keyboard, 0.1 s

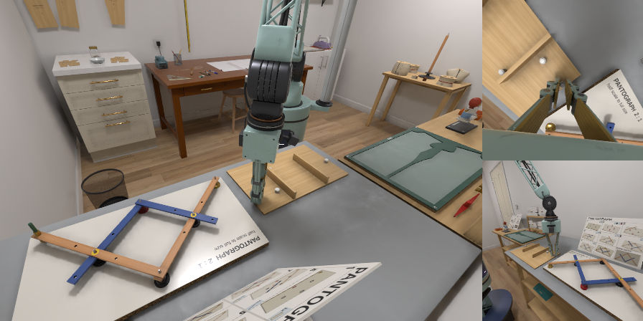R 66 476 492, 0 100 0, -26 0 -96, 15. Base. Camera 512, 2 58 81, 100 -3 0

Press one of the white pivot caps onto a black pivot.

> r2 x14
